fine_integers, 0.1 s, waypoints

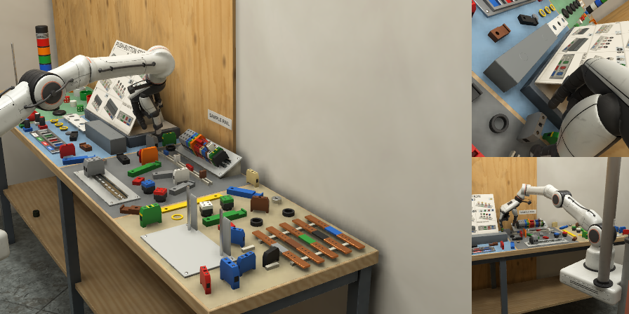R 863 6 866, 20 -6 -98, 30 96 1, 45, tips 21 21 176, 22 112 178, 9 61 105, -14 57 94, -31 56 85. Base. Camera -709 -1437 1532, 77 53 -34, 57 -82 0
86328,575,86624,4386,28956,-394,4460,2119,2073,17637,2158,11189,17826,892,6138,10502,-1397,5736,9381,-3056,5587,8466,0,0,0

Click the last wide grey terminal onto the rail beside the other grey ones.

86590,226,85331,4502,28983,-432,4567,2124,2073,17638,2152,11208,17827,893,6178,10424,-1405,5763,9279,-2989,5592,8403,-6,82,0
